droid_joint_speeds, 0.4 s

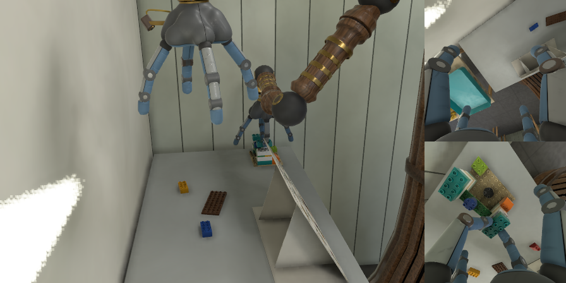R joints -13 46 106 115 137 97 -4, 309 -617 114, 0 0 -100, 22 98 0, 25, tips 0 -21 178, 116 0 177, 0 23 178, -121 0 175. L joints 32 98 -83 82 97 -98 141, 773 152 551, 0 0 -100, 0 -100 0, 195, tips 0 110 179, 110 0 179, 0 -110 179, -110 0 179. Torso joints 485. Camera 964 912 769, -25 -90 -37, -96 28 -5

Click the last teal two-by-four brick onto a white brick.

[-0.01, -0.01, 0.02, -0.03, 0.01, -0.03, 0.01, 0.95, 0.000, 0.000, 0.000, 0.000, 0.000, 0.000, 0.000, 0.000, 0.000, 0.000, 0.000, 0.000, 0.00, 0.00, 0.00, 0.00, 0.00, 0.00, 0.00, 0.00, 0.000, 0.000, 0.000, 0.000, 0.000, 0.000, 0.000, 0.000, 0.000, 0.000, 0.000, 0.000, 0.000]
